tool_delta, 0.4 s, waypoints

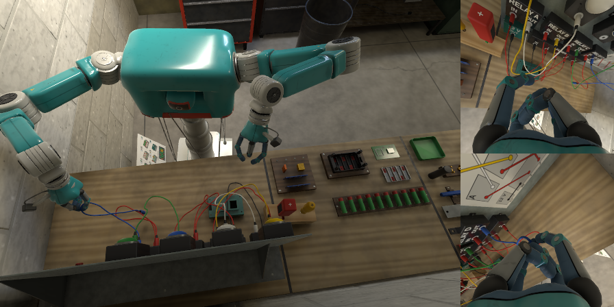R -455 742 152, 4 93 -37, -12 37 92, 0, tips 0 22 80, 5 0 121, 0 -8 97, -5 0 122. L 63 667 287, -18 80 -58, -24 -60 -76, 0, tips 0 -22 80, 15 0 123, 0 8 98, -15 0 123. Base. Camera 1860, 1 91 42, 100 -1 0

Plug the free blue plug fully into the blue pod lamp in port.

R491489484505506512500t500502505i497500499m500491489r503500498 L500500499500500500500t500499505i500500500m500510489r500500500 B500500500
